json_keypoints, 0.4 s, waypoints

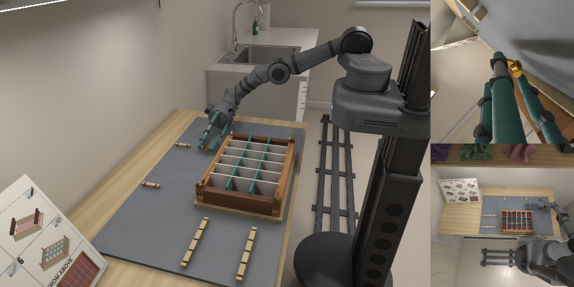R 592 144 54, 9 96 -27, -2 -27 -96, 46. Base. Camera 205 1134 671, 29 -81 -50, -95 -31 -3
{"arm": {"points": [581.1, 29.2, 86.6, 592.3, 153.1, 85.3, 590.8, 135.1, 22.1]}, "base": [0.0, 0.0, 0.000]}

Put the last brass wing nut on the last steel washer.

{"arm": {"points": [581.8, 29.3, 75.5, 593.0, 153.1, 73.6, 591.5, 135.3, 11.3]}}
